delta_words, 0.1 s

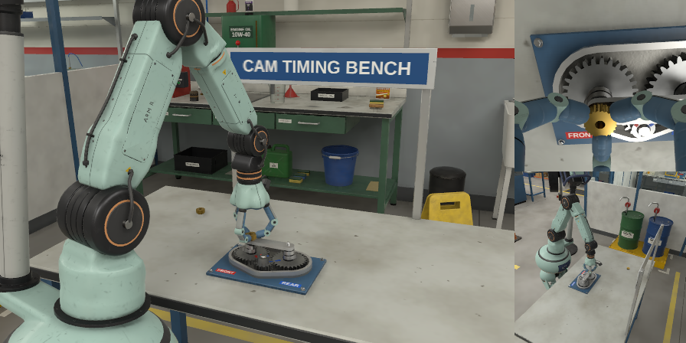R -26 515 1117, 0 100 0, 55 0 -83, 22, tips 0 -19 132, 17 8 132, -15 10 132. Base. Camera 581, -1 29 96, 100 2 0

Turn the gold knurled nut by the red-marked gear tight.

R right 1 up 1 away 1 cw 7 close 15t500515490i479491484m517485483
